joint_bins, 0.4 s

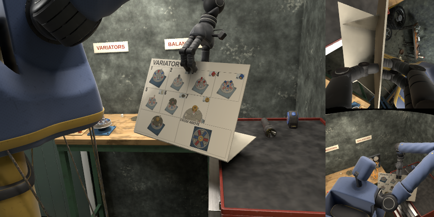R joints 130 32 -130 125 -72 49 -24, 484 -218 394, -54 -11 -84, -82 -18 55, 0, tips 0 -12 158, 15 9 160, -15 9 160. Torso joints 864. Base. Camera -166 -983 579, 53 79 -30, 82 -58 -7

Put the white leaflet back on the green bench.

128 128 128 128 128 128 128 0 128 128 128 128 128 128 128 128 128 128 104 148 176
